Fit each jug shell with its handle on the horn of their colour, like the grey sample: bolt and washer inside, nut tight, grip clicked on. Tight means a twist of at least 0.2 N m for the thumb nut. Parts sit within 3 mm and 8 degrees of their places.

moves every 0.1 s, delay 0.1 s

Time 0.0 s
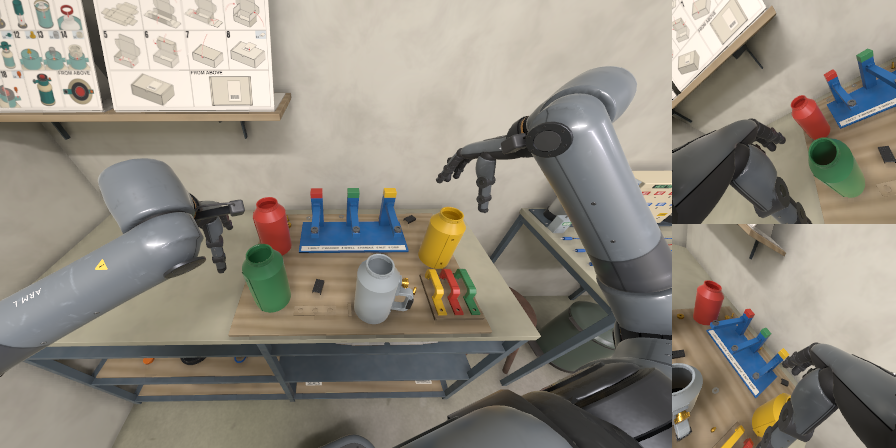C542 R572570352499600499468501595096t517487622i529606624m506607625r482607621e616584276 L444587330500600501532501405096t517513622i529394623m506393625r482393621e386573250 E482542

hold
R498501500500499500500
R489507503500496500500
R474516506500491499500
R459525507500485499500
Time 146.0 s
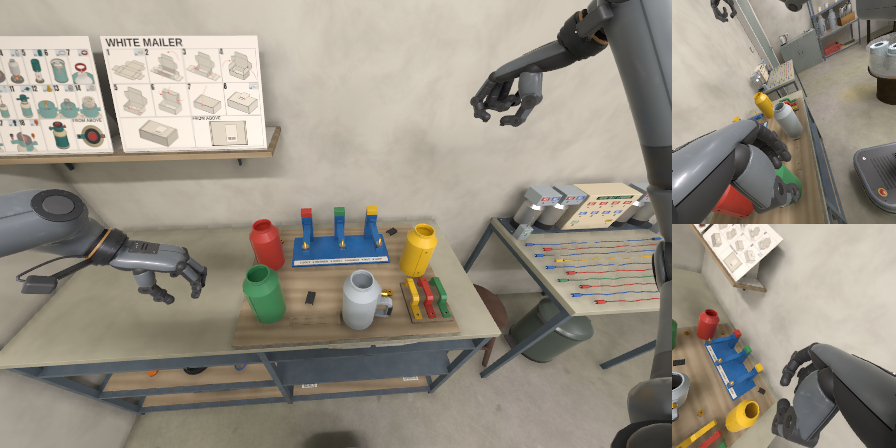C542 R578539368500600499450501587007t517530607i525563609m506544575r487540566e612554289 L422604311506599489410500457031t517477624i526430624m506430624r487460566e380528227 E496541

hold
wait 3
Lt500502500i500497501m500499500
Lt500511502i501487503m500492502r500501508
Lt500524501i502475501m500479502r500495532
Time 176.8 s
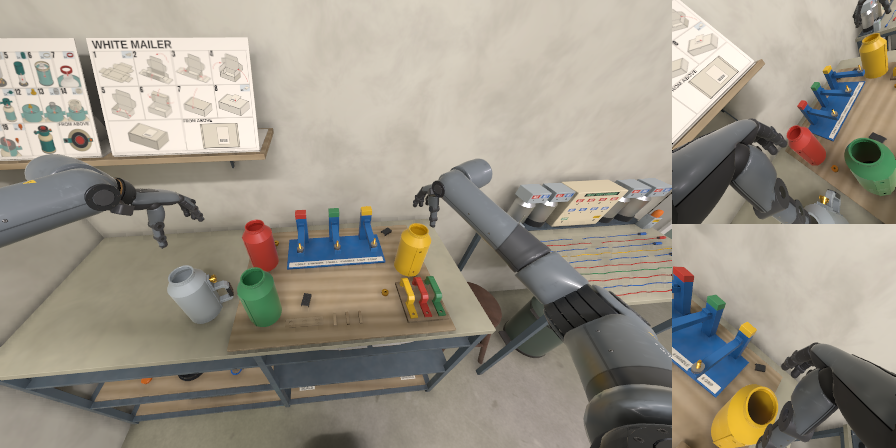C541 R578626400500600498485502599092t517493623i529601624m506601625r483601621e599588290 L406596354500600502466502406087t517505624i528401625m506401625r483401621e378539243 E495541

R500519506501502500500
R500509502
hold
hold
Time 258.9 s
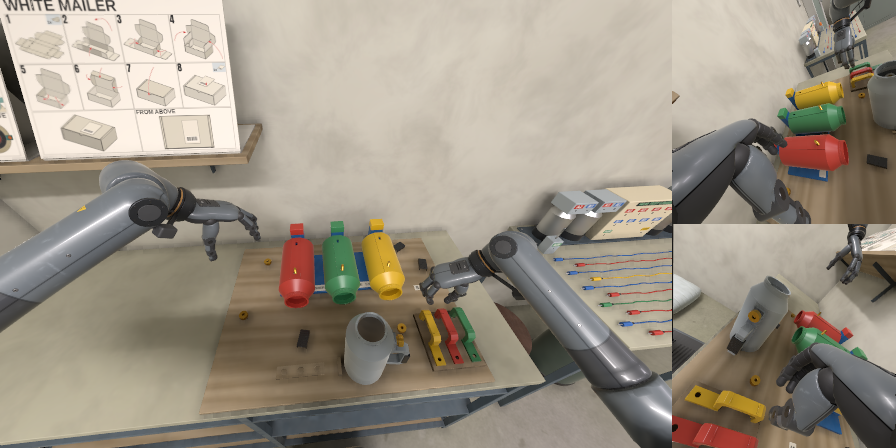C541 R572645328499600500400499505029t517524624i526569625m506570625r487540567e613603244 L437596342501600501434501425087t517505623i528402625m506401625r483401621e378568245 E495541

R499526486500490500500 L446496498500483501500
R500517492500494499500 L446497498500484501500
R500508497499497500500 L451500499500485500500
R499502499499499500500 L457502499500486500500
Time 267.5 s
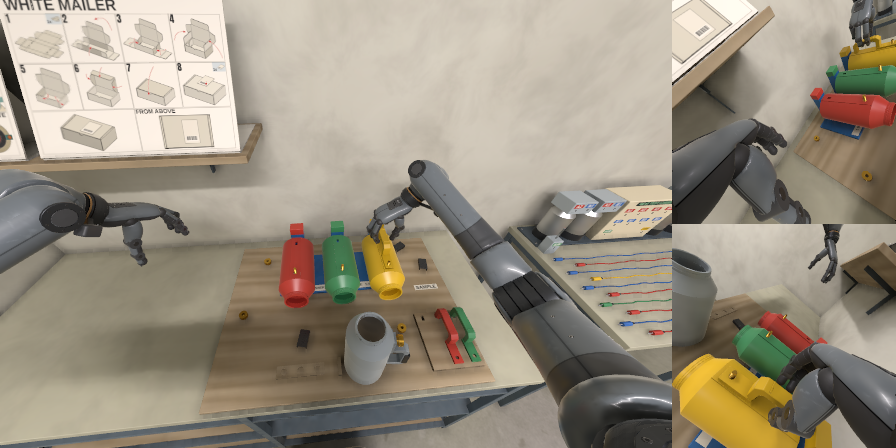C541 R540628376498600500401498488032t517522624i526571625m506571625r487540562e585589297 L402596341500600501466501406087t517505623i528402625m506401625r483401621e375559230 E495541

R500496500r500500504
R500492500
R500487500
R500484499
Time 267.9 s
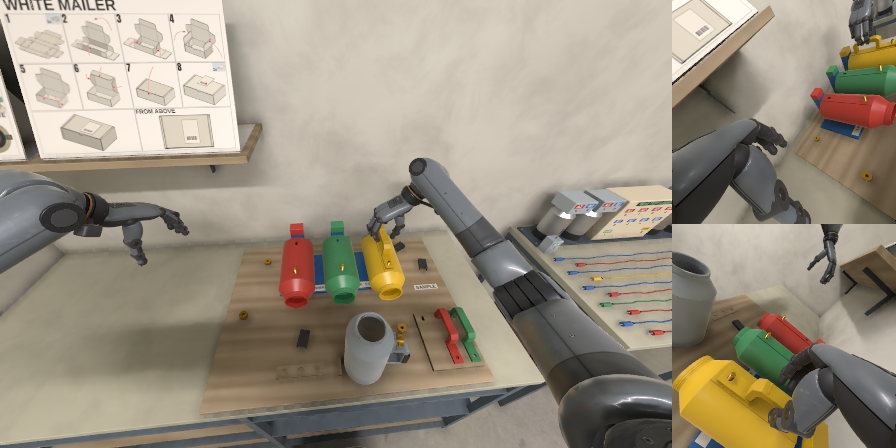C541 R540625376498600500401498488033t517522624i526571625m506571625r487540566e586588298 L402596341500600501466501406087t517505623i528402625m506401625r483401621e375559230 E495541

R500486499
R501490500
R501495500
hold
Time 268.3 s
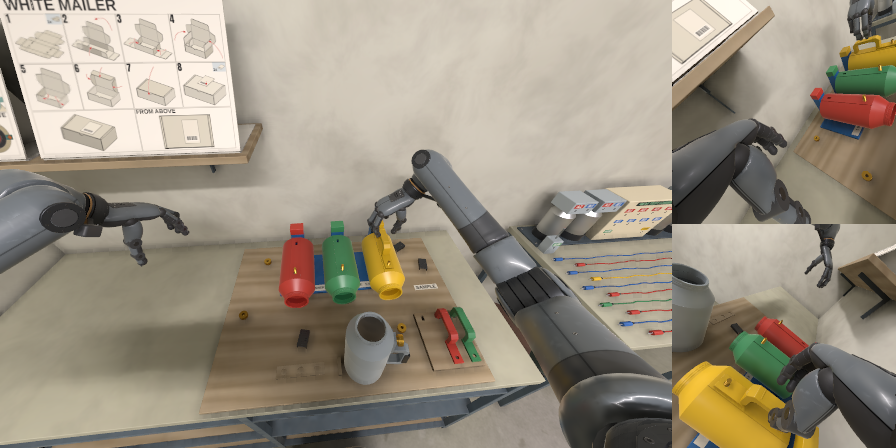C541 R540620376498600500401498488033t517522624i526571625m506571625r487540566e586587298 L402596341500600501466501406087t517505623i528402625m506401625r483401621e375559230 E495541

hold
hold
R504499495t500503500i500498500m500498500
R508497489t501509498i500495499m500496498r500500499
R516497481t500504499i500498499m500498499r500500501
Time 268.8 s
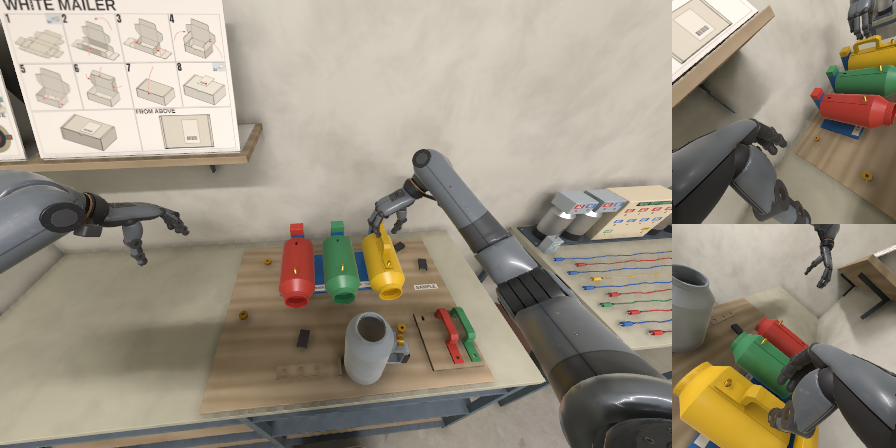C541 R542620375498600500401498488030t517523624i526570625m506570625r487540566e589588296 L402596341500600501466501406087t517505623i528402625m506401625r483401621e375559230 E495541

R522500473t500499500i500501500m500500501
R528505466i500502501m500501501r500500501
R530511463t500497501
R530518463
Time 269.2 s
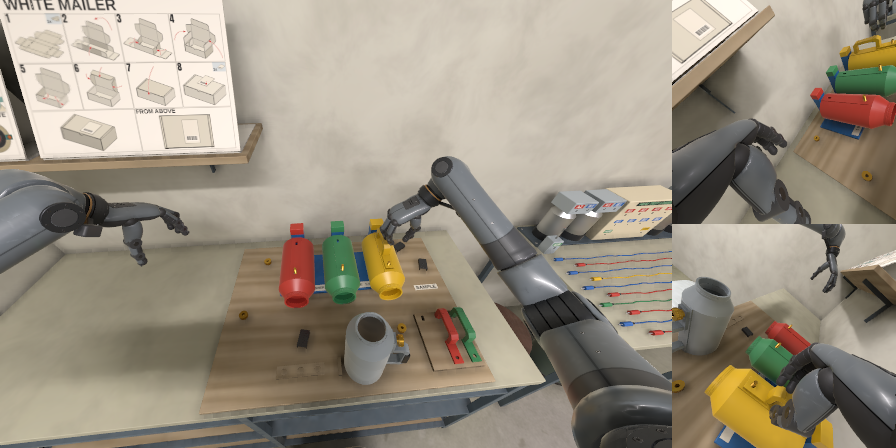C541 R552621363498600501401498488028t517525623i526570625m506569625r487540567e600594284 L402596341500600501466501406087t517505623i528402625m506401625r483401621e375559230 E495541

R529523465
R528527466499501500500
R527528466
R527529466499500499500
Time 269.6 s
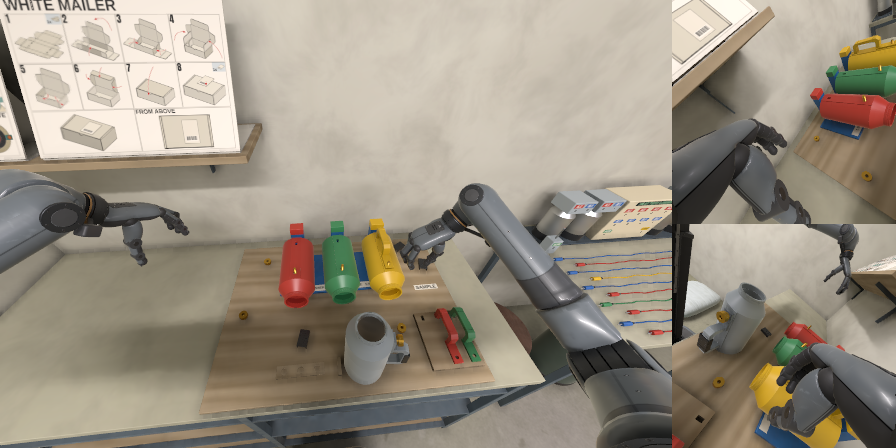C541 R564631348498600501401498490029t517524624i526570625m506569624r487540567e609598267 L402596341500600501466501406087t517505623i528402625m506401625r483401621e375559230 E495541

R527530467
R526531468
R526530469
R524528472499501500500
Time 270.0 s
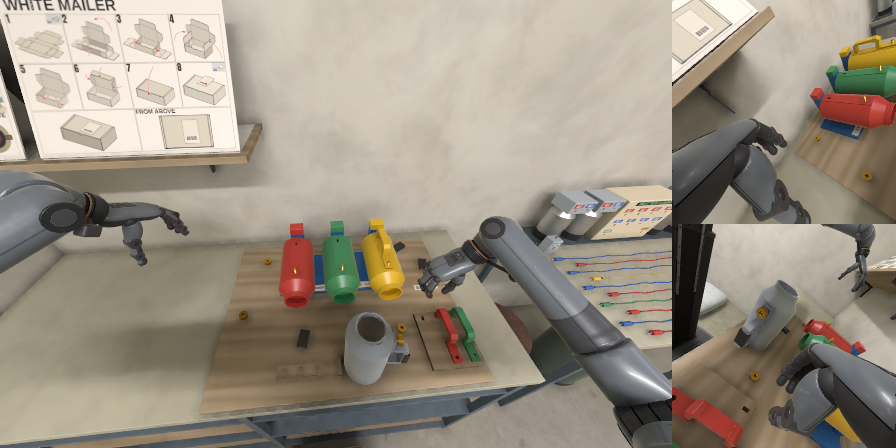C541 R576644334498600500401498490029t517524624i526570625m506569624r487540567e614600251 L402596341500600501466501406087t517505623i528402625m506401625r483401621e375559230 E495541

R520525475
R514519483
R508512490
R503506495
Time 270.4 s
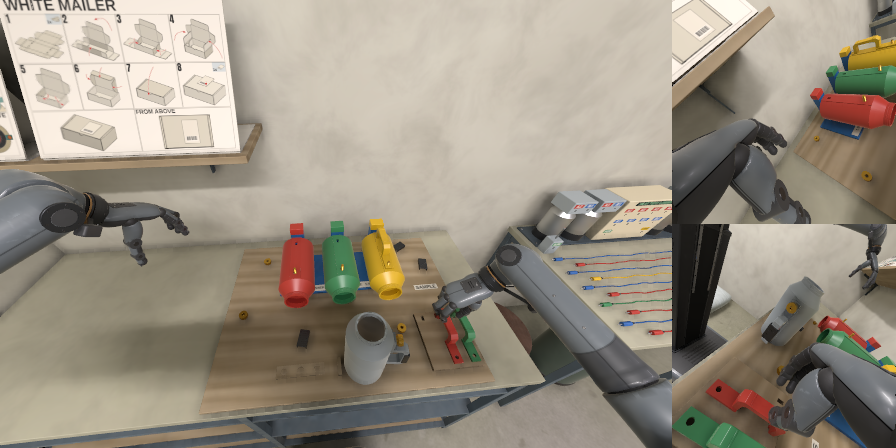C541 R584654324498600500400498491029t517524624i526570625m506569624r487540567e615601243 L402596341500600502466501406087t517505623i528402625m506401625r483401621e375559230 E495541

R501502498500500499500
hold
hold
hold
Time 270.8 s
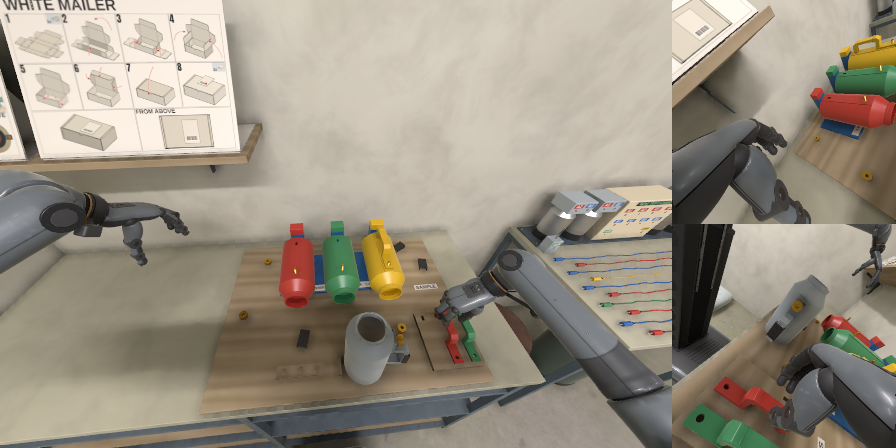C541 R584655323499600500400499491029t517524624i526570625m506569624r487540567e615601242 L402596341500600501466501406087t517505623i528402625m506401625r483401621e375559230 E495541

hold
R499500501
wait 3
R500502500
R501505500
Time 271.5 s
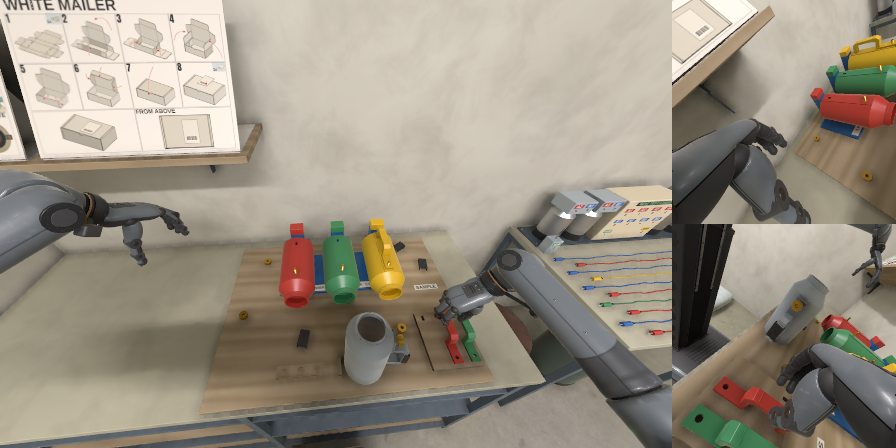C541 R584655324499600500400499491029t517524624i526570625m506569624r487540567e615601242 L402596341500600501466501406087t517505623i528402625m506401625r483401621e375559230 E495541

R501510501
R501515501
R501516500
R500514500
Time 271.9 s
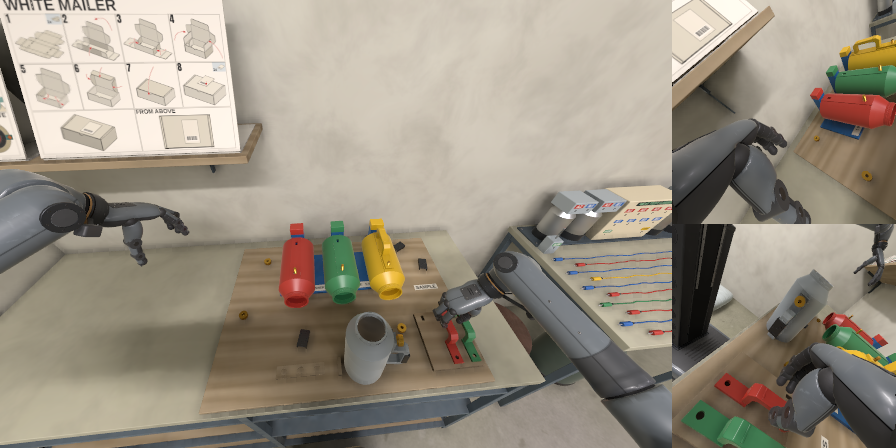C541 R585660324499600500400499491029t517524624i526570625m506569624r487540567e614602243 L402596341500600501466501406087t517505623i528402625m506401625r483401621e375559230 E495541

R500509500
R500505500
hold
hold
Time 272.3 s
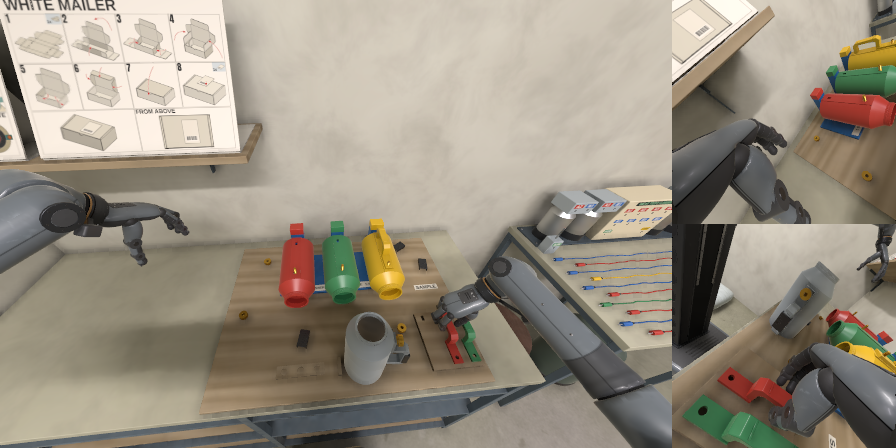C541 R584663324499600500400499491029t517524624i526570625m506569624r487540567e613603243 L402596341500600501466501406087t517505623i528402625m506401625r483401621e375559230 E495541

Rt500503500i500496500m500497500
Rt500505500i499494500m500495500
Rt500505500i499494500
Rt500504500i499493500m500495500
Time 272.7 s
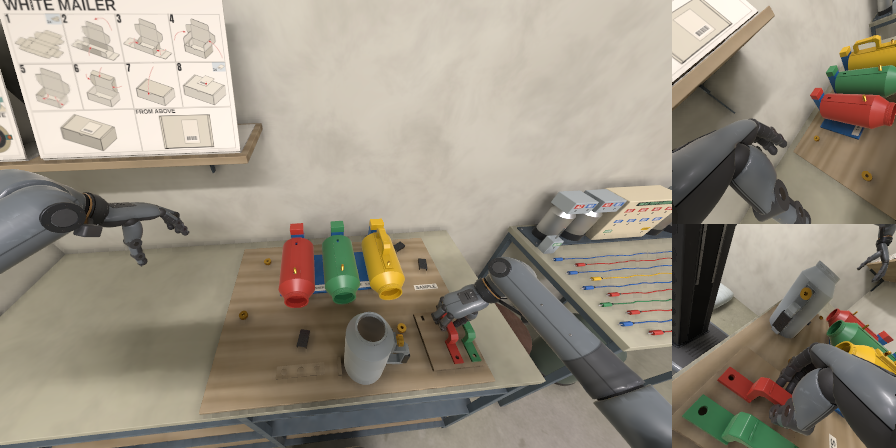C541 R584663324499600500400499491021t517528624i525565625m506565625r487540567e613603243 L402596341500600501466501406087t517505623i528402625m506401625r483401621e375559230 E495541

Rt500499500i500496500m500495500
Rt500501500i500497499m500499500
Rt501509498i500495498m500498499r500500499
Rt502518495i499493497m500496497r500500497
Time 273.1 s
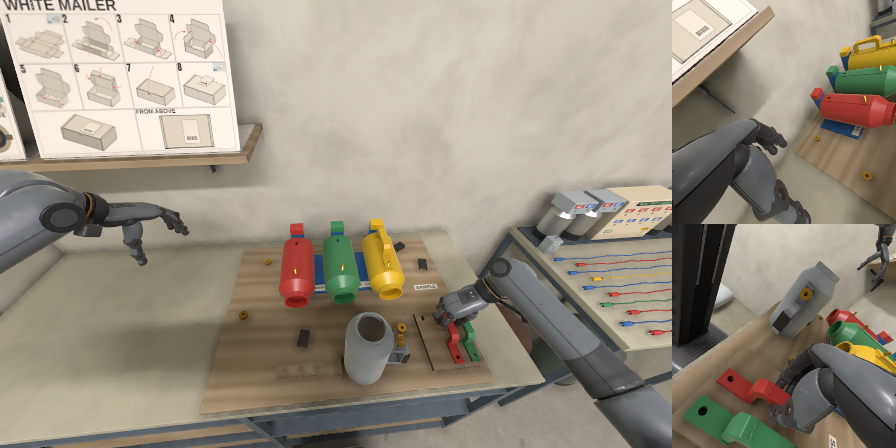C541 R585663324499600500400499491019t517527624i525562625m506563625r487540567e613603243 L402596341500600501466501406087t517505623i528402625m506401625r483401621e375559230 E495541

Rt502522493i499490497m500492496
Rt502520494r500500497
Ri499489497r500500497
Rr500500497
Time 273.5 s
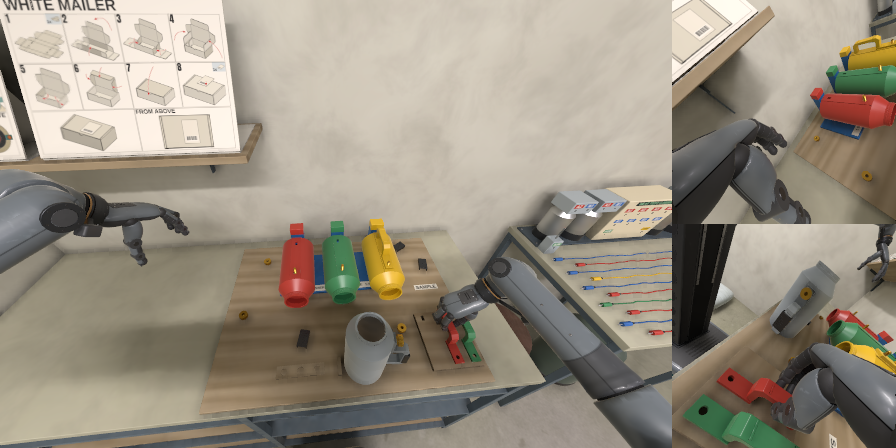C541 R585663324499600500400499491017t516530623i525562625m506563624r487540563e613603243 L402596341500600501466501406087t517505623i528402625m506401625r483401621e375559230 E495541

Rr500500497
hold
R500496500i499489496r500500497
R500491500
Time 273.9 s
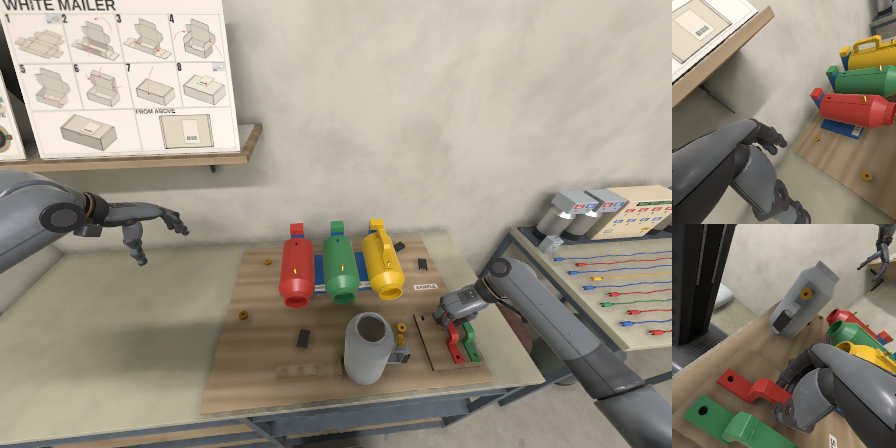C541 R584663324499600500400499491017t516529623i525562625m506563624r487540560e613603243 L402596341500600501466501406087t517505623i528402625m506401625r483401621e375559230 E495541

R498483500
R494476502r500501498
R488470505
R481465508
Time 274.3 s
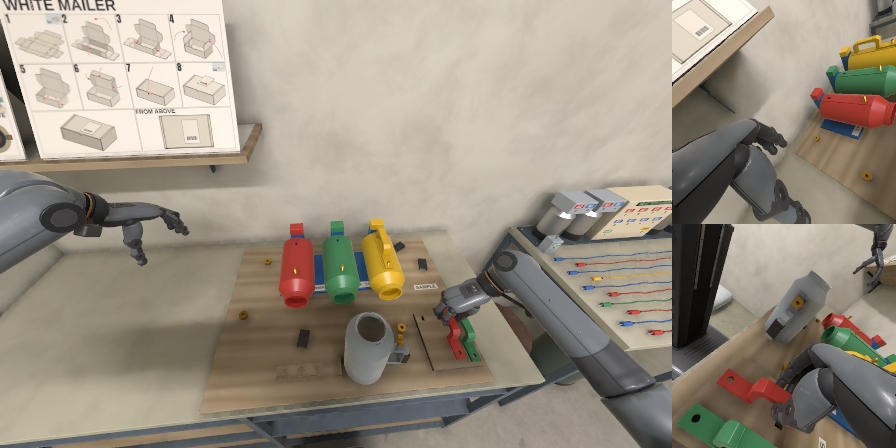C541 R582653325499600500400499491017t516529623i525562625m506563624r487541557e615601244 L402596341500600501466501406087t517505623i528402625m506401625r483401621e375559230 E495541

R474461511r500502499
R469460513
R466460514
R466460514
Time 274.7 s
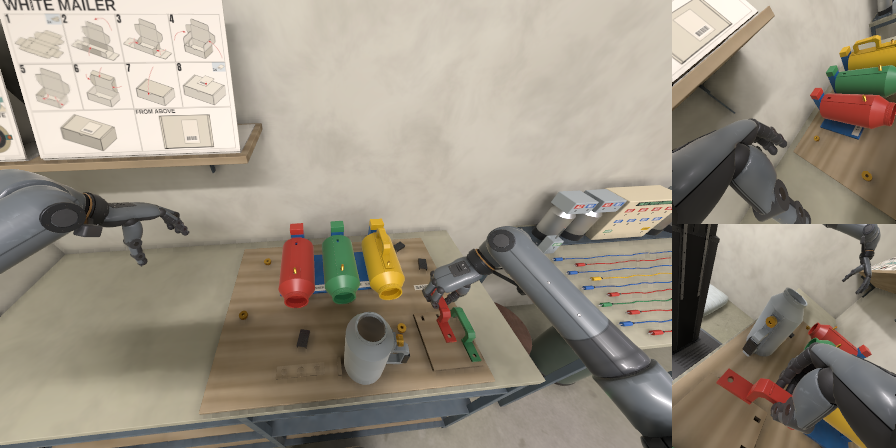C541 R570636330500600500400500491017t516529623i525562625m506563624r486543556e615599252 L402596341500600501466501406087t517505623i528402625m506401625r483401621e375559230 E495541

R465461514
R464464514
R462469516
R459476517500501501500
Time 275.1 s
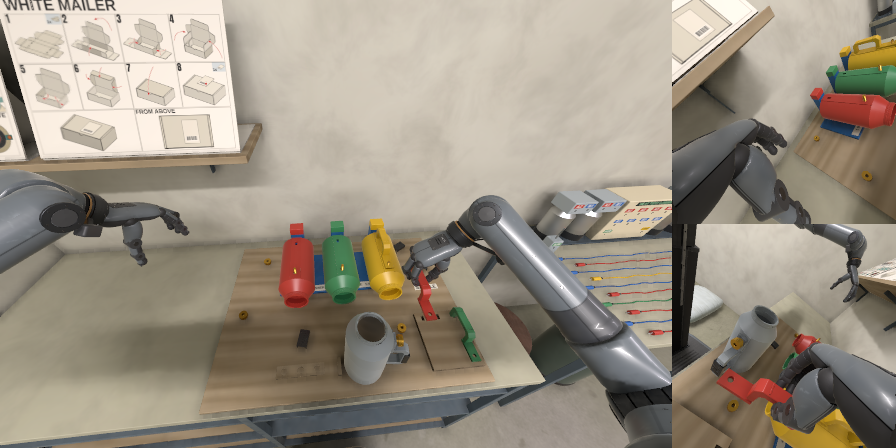C541 R554621337500600500400500490017t516529623i525562625m506563624r486543556e611597265 L402596341500600502466501406087t517505623i528402625m506401625r483401621e375559230 E495541

R455483519
R452489520
R451494520
R451498520
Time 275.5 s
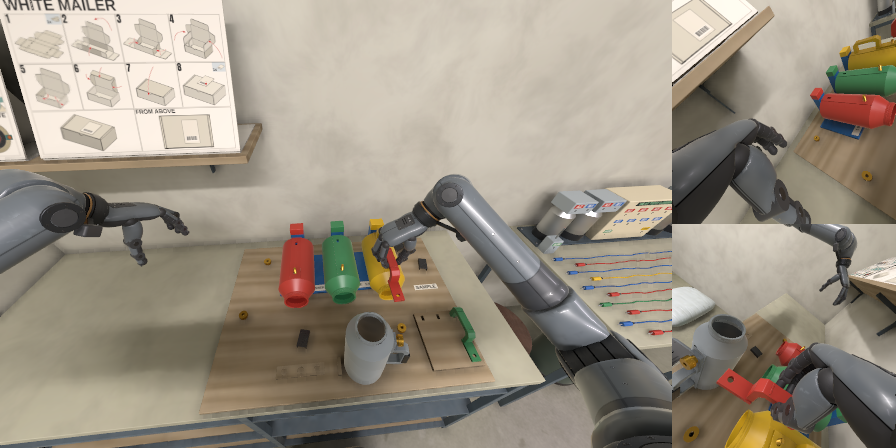C541 R533615345499600499400499491017t516529623i525562625m506563624r486543556e601597280 L402596341500600501466501406087t517505623i528402625m506401625r483401621e375559230 E495541

R451500521
R451500521t504520494
R450499521
R450499521
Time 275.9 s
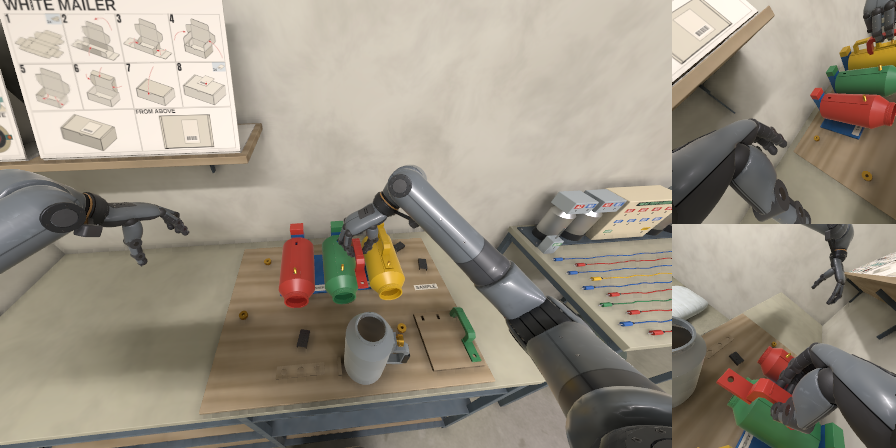C541 R512615354500600499400499491017t517530623i525562625m506563624r486543556e587595293 L402596341500600501466501406087t517505623i528402625m506401625r483401621e375559230 E495541

R450500521501501500500
R450500520
R450500521
R451500521
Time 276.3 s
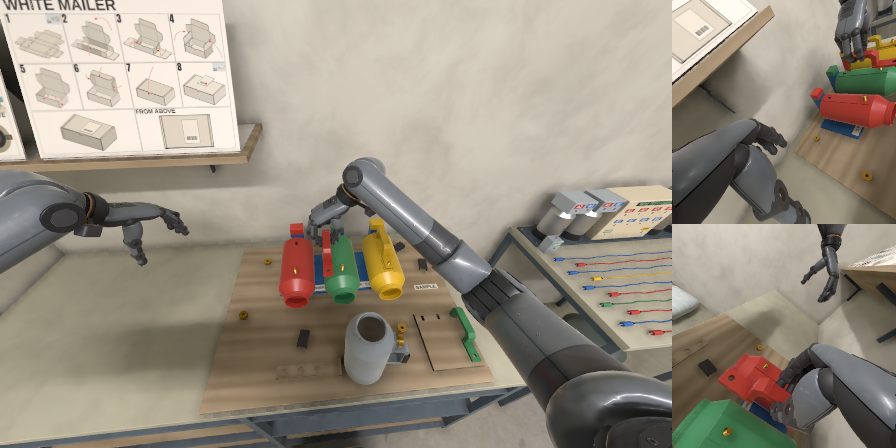C541 R490615362500600499400500491017t517530623i525563625m506563624r486543556e569589303 L402596341500600501466501406087t517505623i528402625m506401625r483401621e375559230 E495541

R455502519
R460506517
R471510513
R483512508501501501500
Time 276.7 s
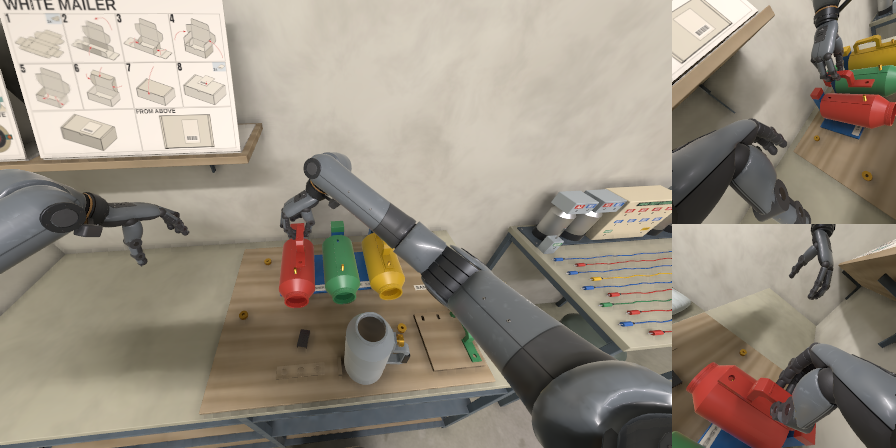C541 R473617369501600499400501491017t517530623i525563625m506563624r486543556e552582307 L402596341500600501466501406087t517505623i528402625m506401625r483401621e375559230 E495541

R493512504
R499508501
R501504500
hold
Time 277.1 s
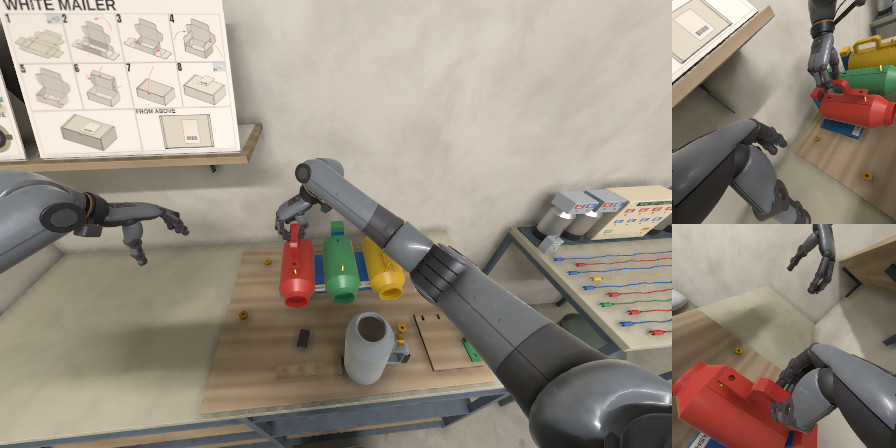C541 R471621370500600500400500492017t517530623i525563625m506563624r486543556e550582307 L402596341500600501466501406087t517505623i528402625m506401625r483401621e375559230 E495541

hold
hold
R500500499500499500500t502519493m500492497
R499501498
